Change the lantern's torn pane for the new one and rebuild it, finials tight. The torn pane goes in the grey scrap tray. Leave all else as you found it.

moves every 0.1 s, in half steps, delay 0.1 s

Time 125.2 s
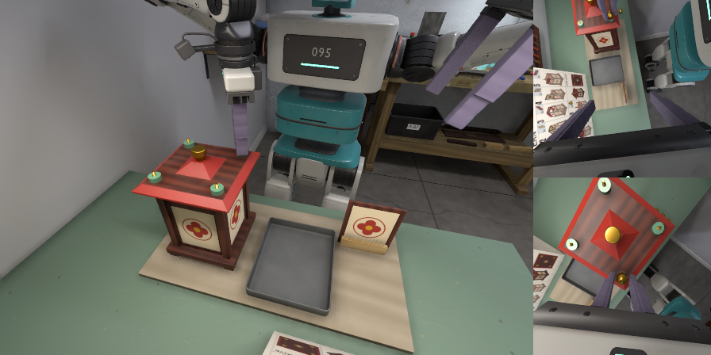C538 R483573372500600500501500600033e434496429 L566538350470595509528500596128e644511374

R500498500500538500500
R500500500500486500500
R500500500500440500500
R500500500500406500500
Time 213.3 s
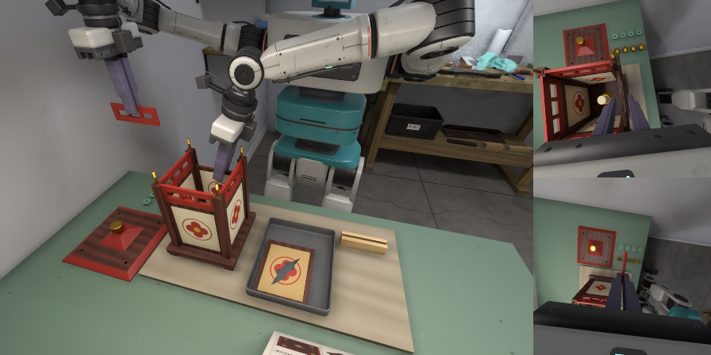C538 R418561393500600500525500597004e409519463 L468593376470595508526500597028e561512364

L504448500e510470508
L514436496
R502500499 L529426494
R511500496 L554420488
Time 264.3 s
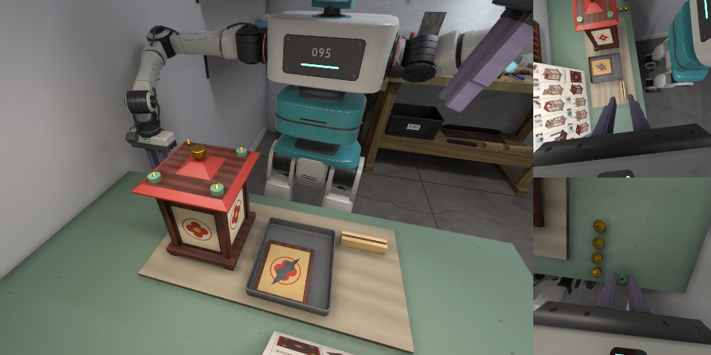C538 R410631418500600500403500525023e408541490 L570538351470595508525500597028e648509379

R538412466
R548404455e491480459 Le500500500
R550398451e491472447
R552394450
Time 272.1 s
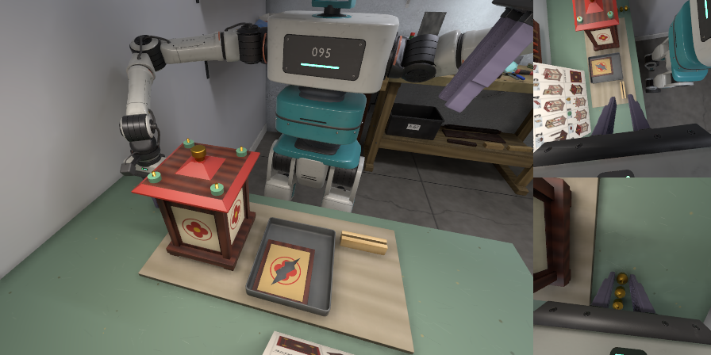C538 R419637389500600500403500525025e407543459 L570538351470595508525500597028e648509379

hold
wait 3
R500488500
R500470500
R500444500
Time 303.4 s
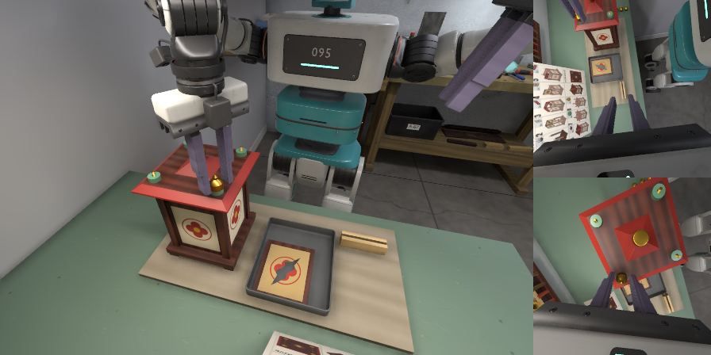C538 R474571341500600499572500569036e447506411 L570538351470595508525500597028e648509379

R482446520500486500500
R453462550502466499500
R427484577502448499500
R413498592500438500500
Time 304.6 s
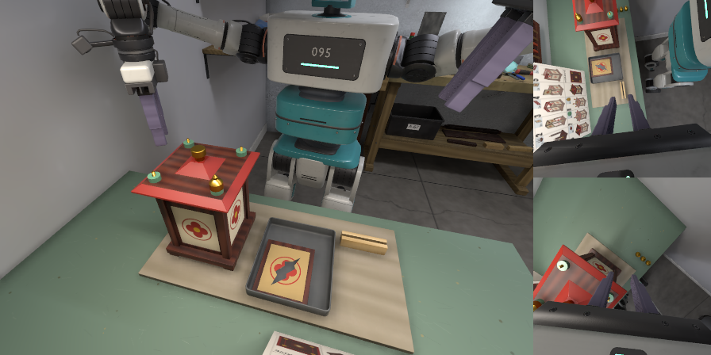C538 R432579386500600500461500592040e409520460 L570538351470595508525500597028e648509379

R464620541502428499500e485550544
R470624532502428499500e490540534
R474624527500432500500
R480616521498438501500
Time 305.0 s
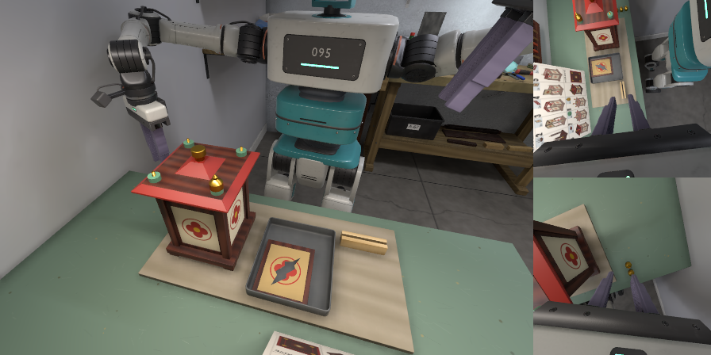C538 R424605395501600500419500559040e406530468 L570538351470595508525500597028e648509379

R488602514498448501500
R492572507500464500500
R497542502500480500500
R498520501498490501500
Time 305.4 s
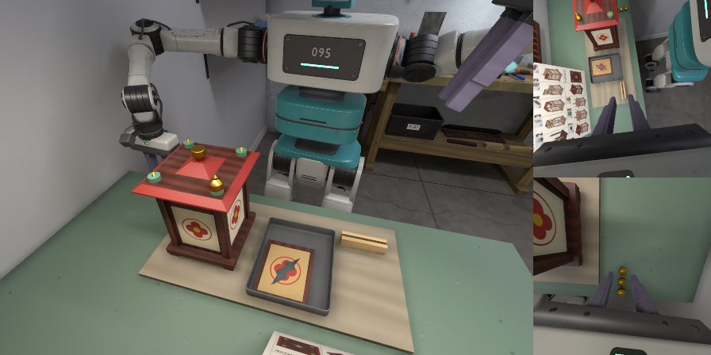C538 R421624397501600501404500529040e406535467 L570538351470595508525500597028e648509379

R498510501498494501500
hold
hold
hold
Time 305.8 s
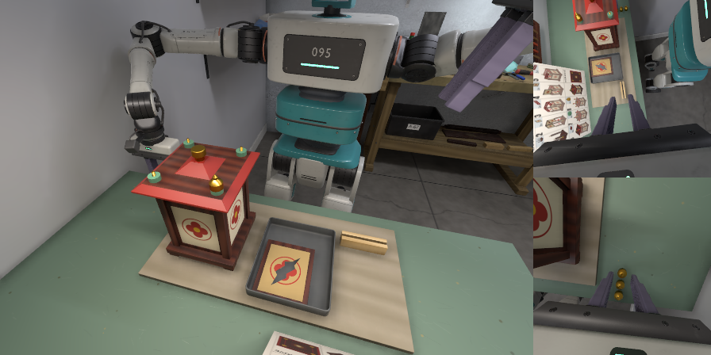C538 R421626398500600500403500525040e406536467 L570538351470595508525500597028e648509379

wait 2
R501510502
R501522502500500500494
R499536503
R500544500
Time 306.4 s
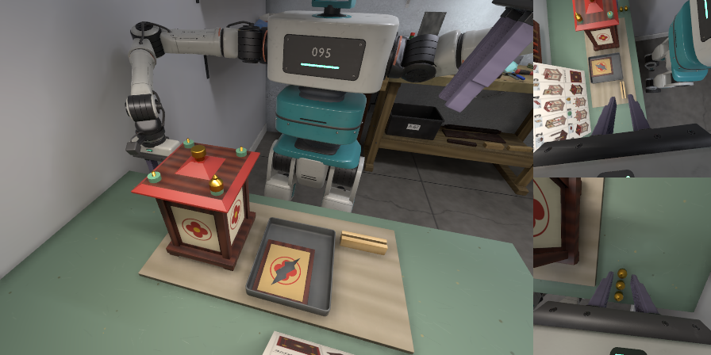C538 R421630398500600500403500525040e406537467 L570538351470595508525500597028e648509379

R500536500e502502485
R500524500
R499510498
hold
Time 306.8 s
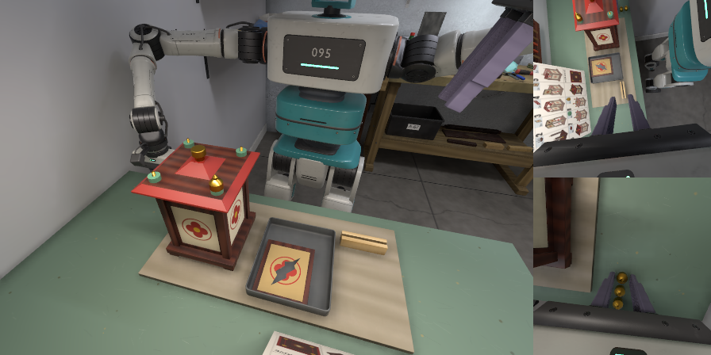C538 R421637398500600500403500525034e406537464 L570538351470595508525500597028e648509379

hold
R500500500500500500485
hold
hold
hold
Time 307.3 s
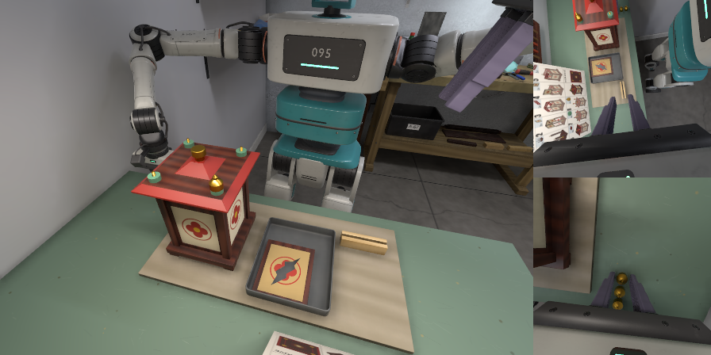C538 R421637398500600500403500525025e406537464 L570538351470595508525500597028e648509379

hold
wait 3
R500486500
R500470500
R502442499
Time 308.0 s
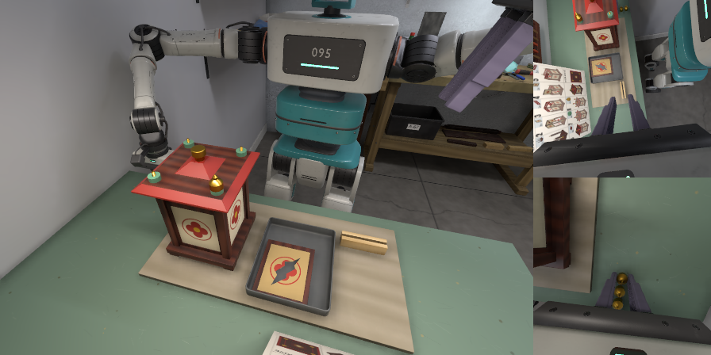C538 R421635398500600500403500525025e406537465 L570538351470595508525500597028e648509379

R502418499
R504394491
R507384484502494499500
R509400480502458499500
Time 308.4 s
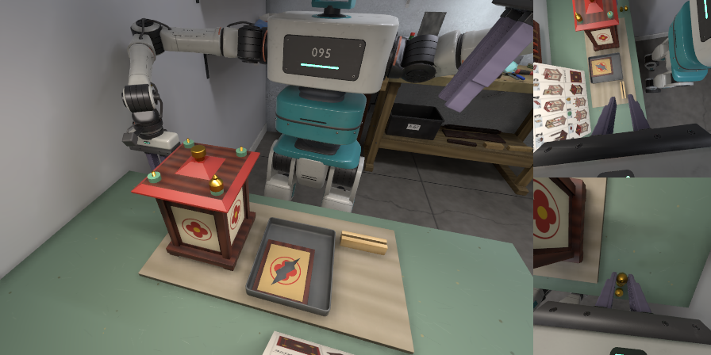C538 R422615397500600499403500525025e406532469 L570538351470595508525500597028e648509379

R511422475503418501500e504470476
R512434469501398502500e506468468
R515432463500392500500
R518432461500388500500
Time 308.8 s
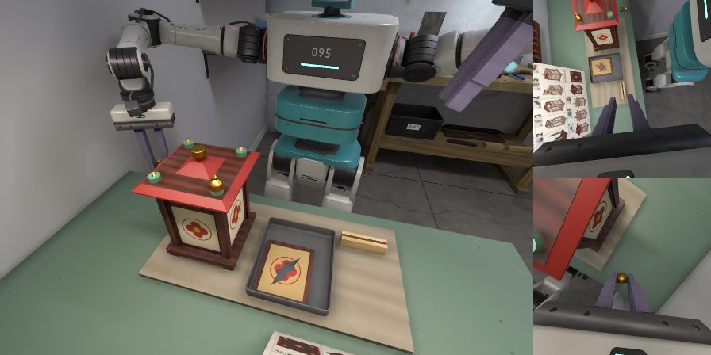C538 R424598391500600500406500465025e407526463 L570538351470595508525500597028e648509379

R519430458500388500500
R518430456500390500500
R518432456500390500500e518470452
R520442455500388500500e521470450
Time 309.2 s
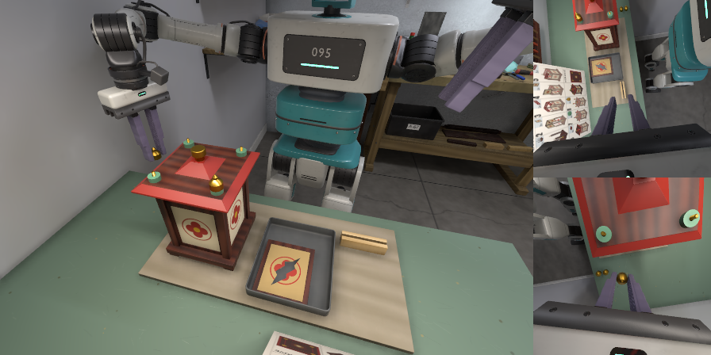C538 R428583382500600500464500407025e410521453 L570538351470595508525500597028e648509379

R521450450500388500500e523476446
R525458438500388500500e529482436
R530464430500388500500e535484427
R532474429498390501500e537490431
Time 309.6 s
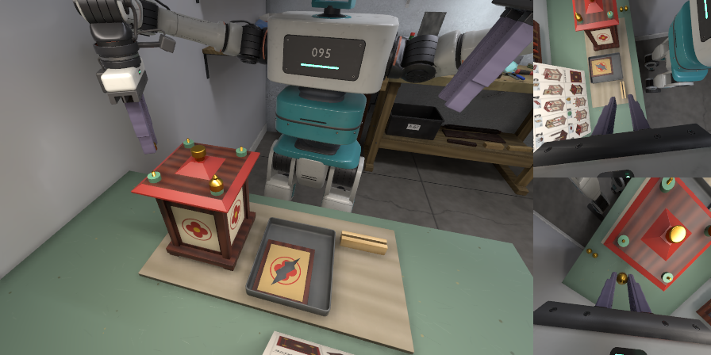C538 R433572370501600501546500411025e416516439 L570538351470595508525500597028e648509379

R530482433498390501500e540492434
R527486432498398501500
R527488432498412501500
R522496452498438501500
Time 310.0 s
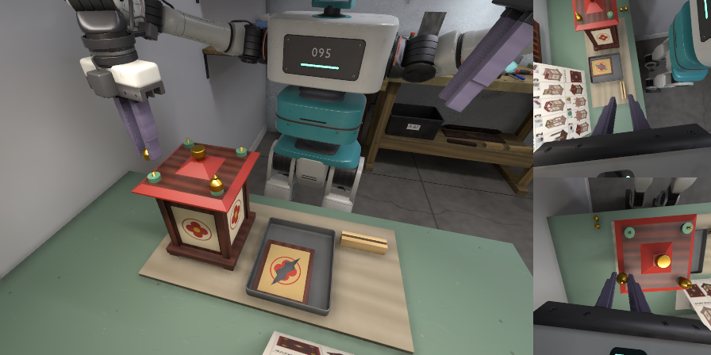C538 R440568355501600501595499469025e426515425 L570538351470595508525500597028e648509379

R512498474498466501500
R503500489498484501500
R500500496498492501500
R501500497
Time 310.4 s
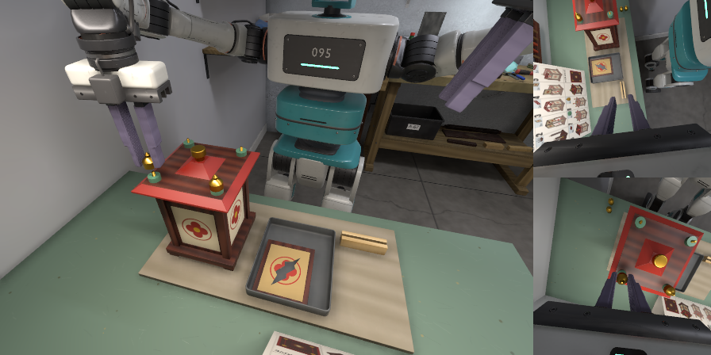C538 R442568349500600500600500493025e429516421 L570538351470595508525500597028e648509379

hold
hold
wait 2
R500508500500496500500
R500514500502494499500
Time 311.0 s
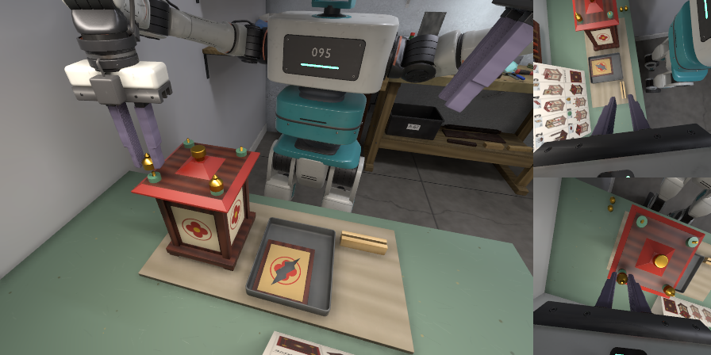C538 R442568349500600500600500494025e429516421 L570538351470595508525500597028e648509379

R500518500
R500516500500498500500
R500514500
R500512500
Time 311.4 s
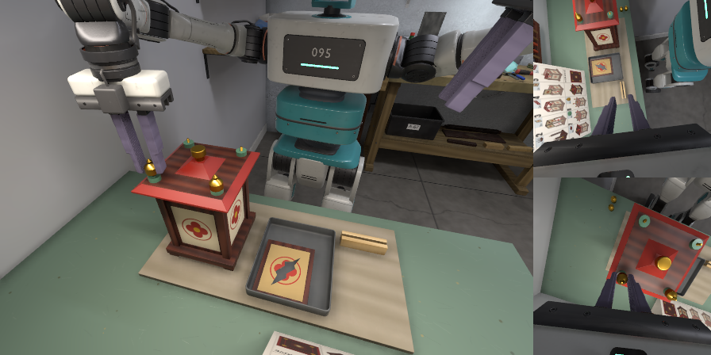C538 R442571349500600500600500497025e428517421 L570538351470595508525500597028e648509379

hold
hold
R500504500500550500500
R500504500500598500500
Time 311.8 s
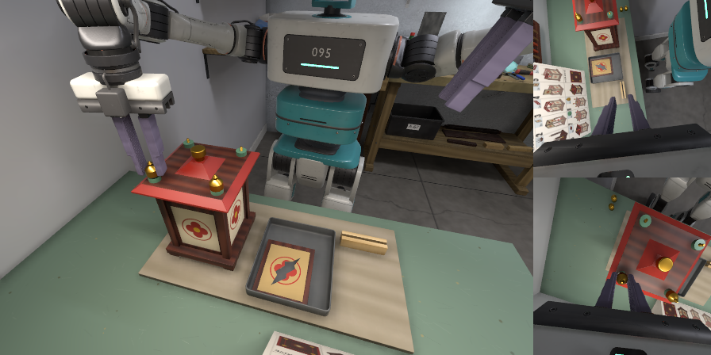C538 R442572349500600500600500493025e428517421 L570538352470595508525500597028e648509379

R500504500500616500500
R500504500500620500500e501488506
R500504500500620500500
R500504500500620500500
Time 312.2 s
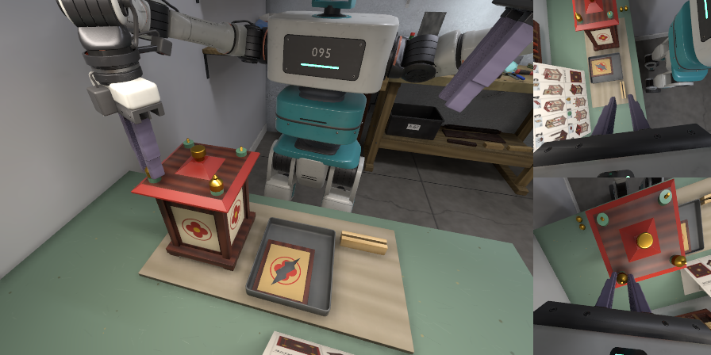C538 R442572349500600500568500426025e428516422 L570538351470595508525500597028e648509379

R500504500498620501500
R498504501498620501500
R498504501500620500500
R498504501499620498500e502488503
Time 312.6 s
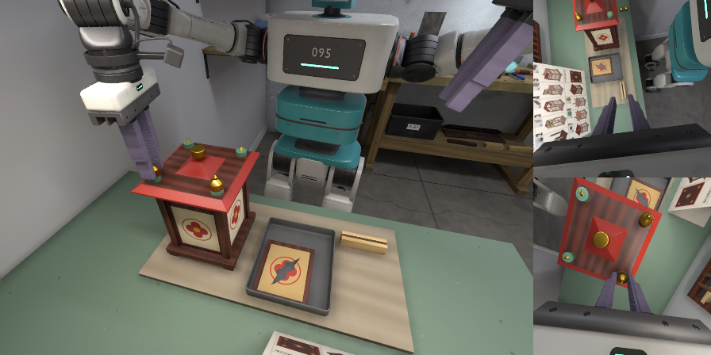C538 R442572349500600500474500403025e429514422 L570538351470595508525500597028e648509379

R498504501500620500500
R498504501500620500500
R498504501500620500500
R498504501500620500500
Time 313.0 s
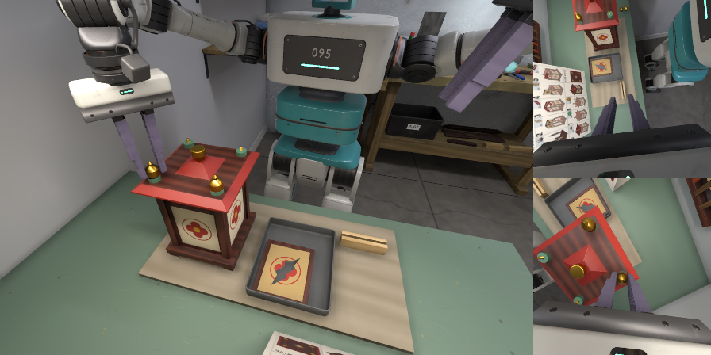C538 R442572349500600500408500460025e429512423 L570538351470595508525500597028e648510379

R498504501500620500500
R499504503500620500500e505482504
R499504503500620500500
R499504503500618500500
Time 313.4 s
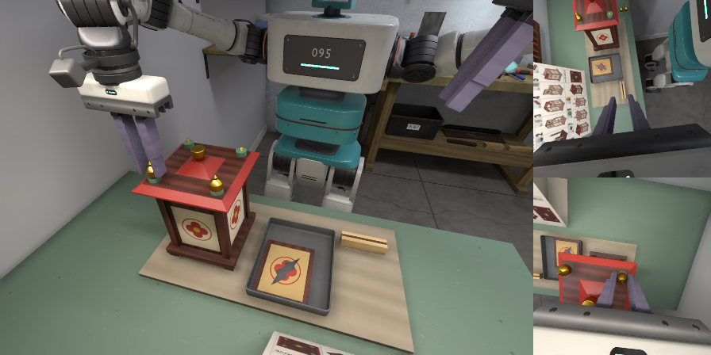C538 R442572349500600500412500547025e430509423 L570538351470595508525500597028e648509379

R501504502500618500500
R501504502502620499500
R501504502502620499500
R501504502500620500500e508484502
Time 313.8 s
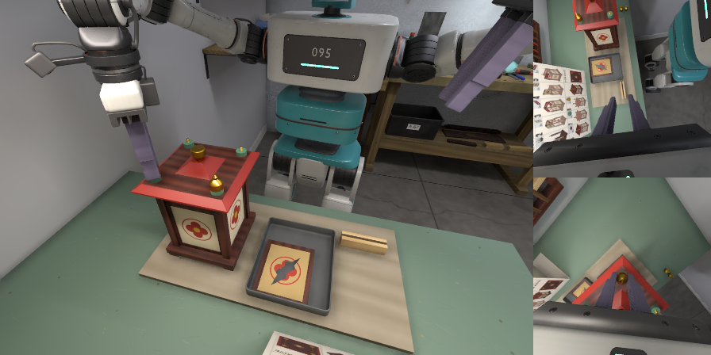C538 R442572349500600500481500598025e432507423 L570538351470595508525500597028e648509379

R500502500500620500500
R500504500500612500510
R500504500500580500508
R500504500500538500500
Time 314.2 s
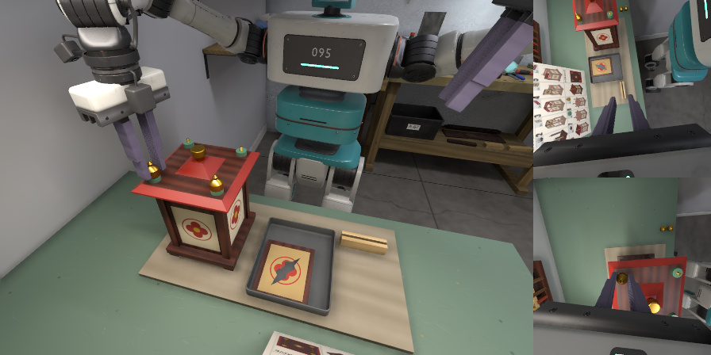C538 R442572349500600500560500580025e433504423 L570538352470595508525500597028e648509379

R500502500500486500500
R500502500500440500500
R500502500500406500500
R500502500500386500500e495510499
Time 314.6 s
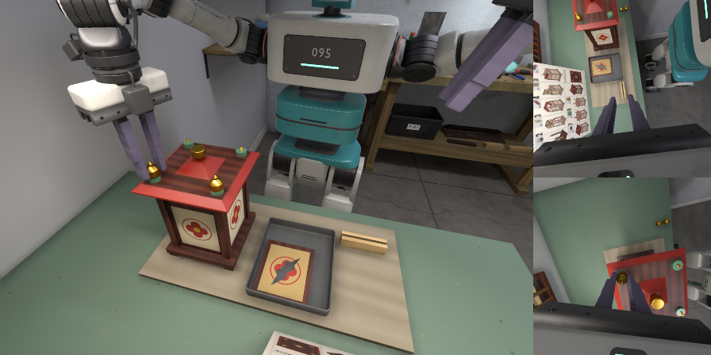C538 R442572349500600500543500590025e432505423 L570538351470595508525500597028e648509379

R500502500500380500500
R500500500500382500500
R500500500500382500500
R500500500500380500500
